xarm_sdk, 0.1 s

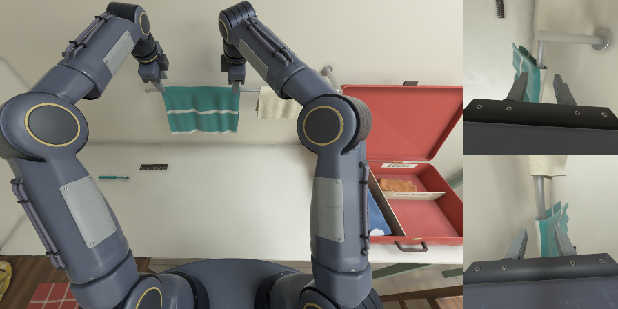R 652 -13 474, 43 0 -90, -90 0 -43, 46. L 657 234 474, 42 0 -91, 91 0 42, 44. Base. Head 0 50. Camera 51 1 821, 64 0 -77, 0 -100 0
right.set_servo_cartesian([652.4, -13.4, 474.3, -154.5, -0.2, -90.0])
right.set_gripper_position(354)
left.set_servo_cartesian([657.0, 234.1, 474.2, 155.0, -0.1, 90.0])
left.set_gripper_position(338)
base.move(0.0, 0.0, 0.0)
head.move(0.0, 50.1)

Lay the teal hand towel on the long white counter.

right.set_servo_cartesian([655.0, -13.6, 469.5, -154.5, -0.2, -90.0])
left.set_servo_cartesian([660.5, 233.8, 469.3, 155.0, -0.1, 89.9])
base.move(0.0, 0.1, 0.0)
head.move(-0.2, 50.0)
